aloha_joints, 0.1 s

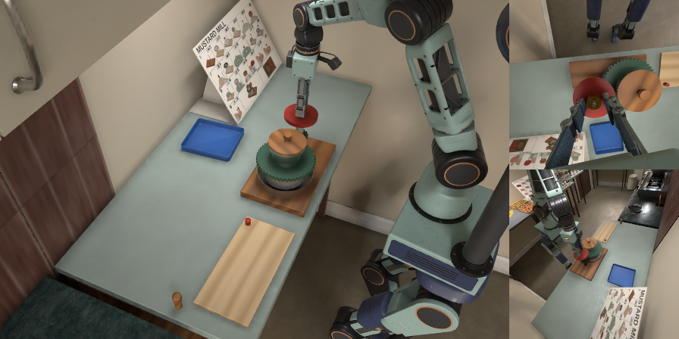R joints -23 23 -45 105 19 59 133, 474 -107 221, 0 -1 -100, -30 95 -1, 39. Torso joints 374. Base. Camera 12 888 1070, 37 -59 -72, -85 -53 0
[-0.403, 0.405, -0.790, 1.831, 0.328, 1.036, 2.319, 0.28, 0.374, 0.000, 0.000, 0.000]

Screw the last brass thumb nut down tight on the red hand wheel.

[-0.348, 0.385, -0.718, 1.831, 0.291, 1.027, 2.035, 0.28, 0.374, 0.000, 0.000, 0.000]
